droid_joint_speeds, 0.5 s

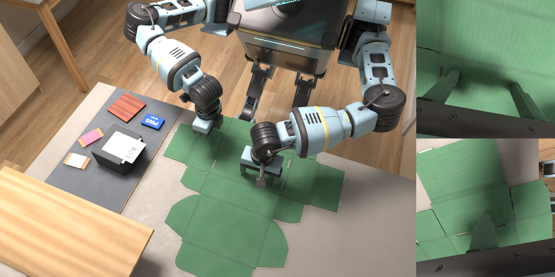R joints 145 29 -109 101 -73 78 -21, 514 -119 48, 1 0 -100, -100 2 -1, 0. L joints 132 18 -100 79 100 -84 61, 582 73 15, -1 0 -100, 1 -100 0, 89. Torso joints 294. Base. Camera 1071 152 941, -51 -25 -83, -38 92 -5

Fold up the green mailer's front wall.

[0.08, -0.23, 0.07, 0.50, 0.00, -0.15, 0.70, 1.00, 0.00, 0.00, 0.00, 0.00, 0.00, 0.00, 0.00, 0.18, 0.002, 0.000, 0.000, 0.000]
